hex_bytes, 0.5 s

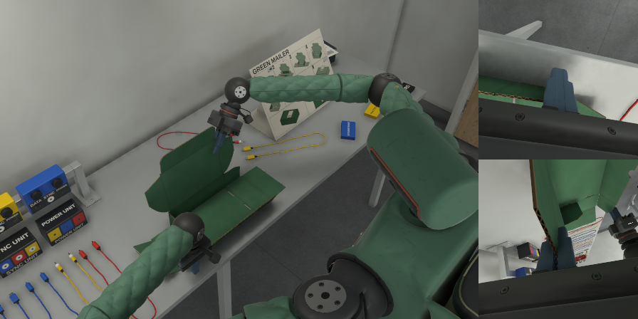R -86 1103 1145, -38 75 -54, 69 -16 -71, 3. L -138 1260 790, 1 100 2, -72 2 -69, 0. Base. Camera 1296, 0 71 71, 100 0 0

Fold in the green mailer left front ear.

7FA8087FF800800800FFE4D36D086B97A8067FEFF0800800800
